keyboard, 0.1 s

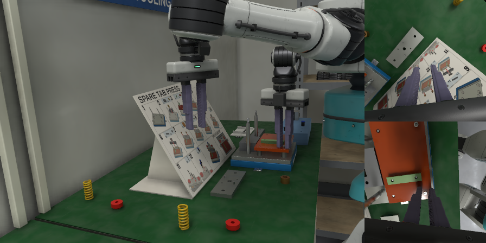R 292 294 931, 0 100 0, 77 0 -64, 15. L 25 193 829, 0 100 0, -89 0 -45, 26. Base. Camera 370, -1 22 98, 100 6 0

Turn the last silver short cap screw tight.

R> x15
